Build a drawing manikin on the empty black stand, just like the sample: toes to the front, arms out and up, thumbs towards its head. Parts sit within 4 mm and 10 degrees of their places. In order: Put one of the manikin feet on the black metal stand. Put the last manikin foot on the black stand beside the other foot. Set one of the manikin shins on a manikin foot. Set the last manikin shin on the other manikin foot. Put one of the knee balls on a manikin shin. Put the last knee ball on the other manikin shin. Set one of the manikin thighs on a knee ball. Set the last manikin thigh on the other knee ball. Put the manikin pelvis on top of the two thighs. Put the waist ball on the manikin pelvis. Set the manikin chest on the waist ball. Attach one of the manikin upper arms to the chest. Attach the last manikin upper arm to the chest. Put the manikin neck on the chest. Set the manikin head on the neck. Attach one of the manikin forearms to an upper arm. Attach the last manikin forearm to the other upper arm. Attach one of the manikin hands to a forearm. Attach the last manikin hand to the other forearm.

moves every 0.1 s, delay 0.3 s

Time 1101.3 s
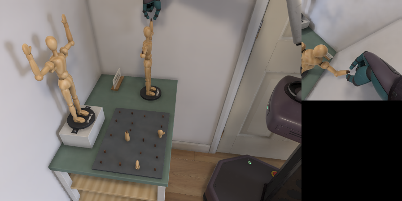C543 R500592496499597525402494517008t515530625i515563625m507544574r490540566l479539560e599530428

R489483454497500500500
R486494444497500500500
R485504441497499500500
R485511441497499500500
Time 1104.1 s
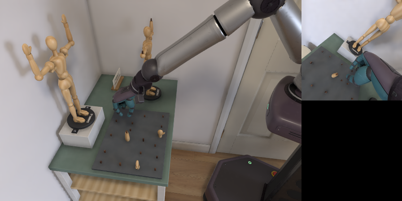C543 R472650388500600502401500516008t515530625i515563625m507544574r490540566l479539560e567542382

R501506500
hold
hold
hold
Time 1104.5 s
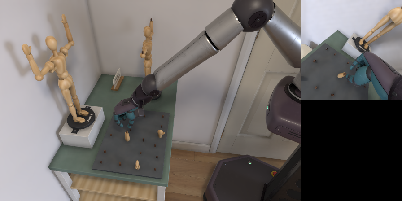C543 R471662386500600500401500517008t515530625i515563625m507544574r490540566l479539560e563548380

hold
R501505501
R501511501
R502516501
R501516500
R501513500
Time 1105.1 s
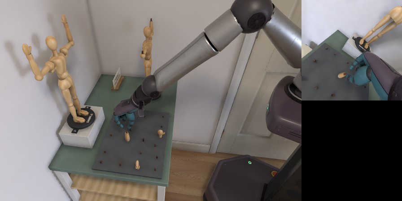C543 R471663386500600500401500517008t515530625i515563625m507544574r490540566l479539560e562549380

R501510500
R502505500
hold
hold
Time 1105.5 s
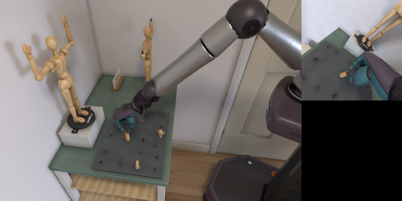C543 R471668386500600500401500517008t515530625i515563625m507544574r490540566l479539560e560553379

Rt500506500i500496500
hold
Rt500505500i500496500
R501499500t500505500i500495500
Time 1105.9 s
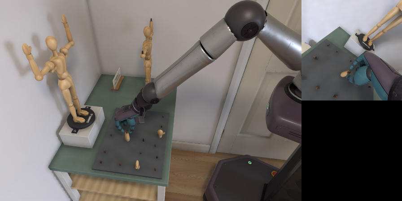C543 R471670386500600500401500517007t515531625i515563625m507544574r490540566l479539560e560554379

Rt500505500
Rt500505500i501495500
Rt500503499i500497499
Rt501507497i501494497m500500498r500501498l500501498
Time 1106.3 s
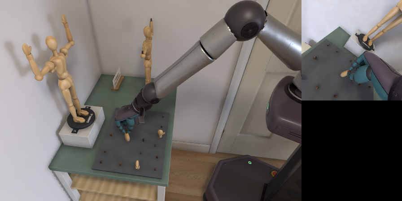C543 R471670386500600500401500517000t515537625i516557626m507544574r490540566l479539560e560554379

R501498500m500500497r500500497l500500497
R501495500t501508498i501493498m500500497
R501490500m500500497r500500497l500500498
R501485500m500500497r500500497l501501498
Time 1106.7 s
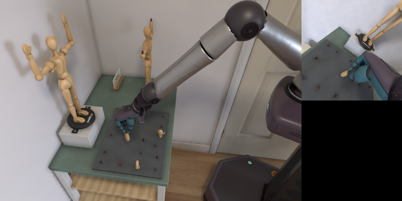C543 R471670386500600500401500517000t515539625i516556625m507544573r490540565l479539558e560554379

R501480501
R501477501m500500497r499501498l500501498
R501477500
R501483500
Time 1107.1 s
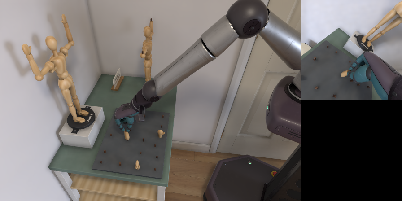C543 R471667386500600500401500517000t515539625i516556626m507544569r491540561l479540555e561552379

hold
hold
hold
hold
